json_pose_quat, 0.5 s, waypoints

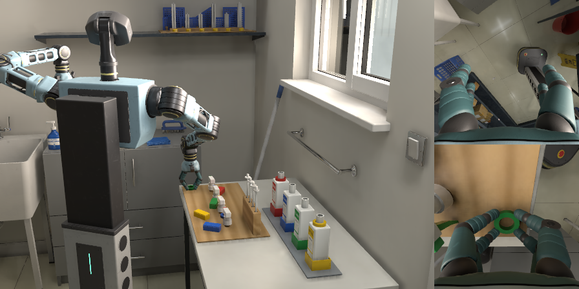R 519 -120 22, 0 0 -100, -48 88 0, 22, tips 19 -19 130, 19 19 130, -19 20 130, -19 -20 130. L 342 411 435, 0 0 -100, 0 -100 0, 112, tips 19 66 131, 19 -66 131, -19 -66 131, -19 66 131. Base. Camera -1424 -888 840, 91 30 -28, 31 -95 0
{"right": {"position": [0.519, -0.120, 0.022], "rotation": [0.001, 0.245, -0.970, 0.001], "gripper": 0.022, "thumb": [0.019, -0.019, 0.130], "index": [0.019, 0.019, 0.130], "middle": [-0.019, 0.020, 0.130], "ring": [-0.019, -0.020, 0.130]}, "left": {"position": [0.342, 0.411, 0.435], "rotation": [0.001, 1.000, 0.000, -0.001], "gripper": 0.112, "thumb": [0.019, 0.066, 0.131], "index": [0.019, -0.066, 0.131], "middle": [-0.019, -0.066, 0.131], "ring": [-0.019, 0.066, 0.131]}, "base": [0.000, 0.000, 0.000]}

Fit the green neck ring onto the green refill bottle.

{"right": {"position": [0.479, -0.179, 0.125], "rotation": [0.001, 0.245, -0.969, 0.000], "gripper": 0.007, "thumb": [0.018, -0.008, 0.126], "index": [0.019, 0.001, 0.122], "middle": [-0.019, 0.000, 0.122], "ring": [-0.019, 0.000, 0.122]}, "left": {"position": [0.341, 0.411, 0.435], "rotation": [0.000, 1.000, 0.000, 0.000]}}
